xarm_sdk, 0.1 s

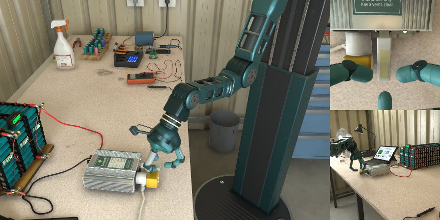R 570 -32 53, 8 -15 -99, -98 -18 -6, 34, tips 0 -26 137, 22 12 137, -21 12 136. Camera 1026 478 687, -58 -61 -53, -73 69 0
arm.set_servo_cartesian([569.9, -31.6, 52.5, -176.7, -9.2, -80.0])
arm.set_gripper_position(193)
arm.move_thumb(0.0, -25.8, 136.8)
arm.move_index(21.5, 12.4, 136.8)
arm.move_middle(-21.3, 12.3, 136.1)

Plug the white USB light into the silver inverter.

arm.set_servo_cartesian([572.1, -33.6, 68.5, -177.0, -8.3, -80.0])
arm.move_thumb(0.0, -26.5, 136.7)
arm.move_index(22.3, 13.0, 136.8)
arm.move_middle(-20.9, 12.3, 136.0)
